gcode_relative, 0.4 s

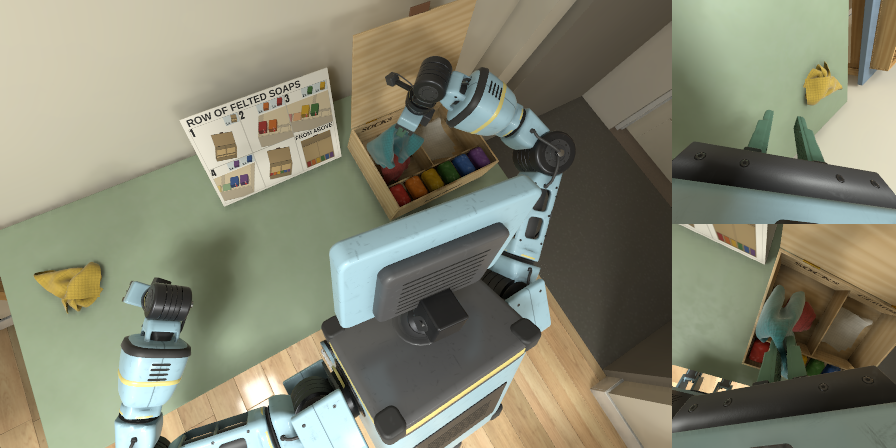R 558 -265 1078, 6 0 -100, 57 -82 4, 9. L 478 504 976, 38 44 -81, 58 58 58, 30. Base. Camera 225 214 1868, 22 -23 -95, -48 -87 10

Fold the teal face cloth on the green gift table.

T1 G91 G1 X-0.6 Y70.7 Z-0.2 A3.7 B-3.3 C13.7 S6.5
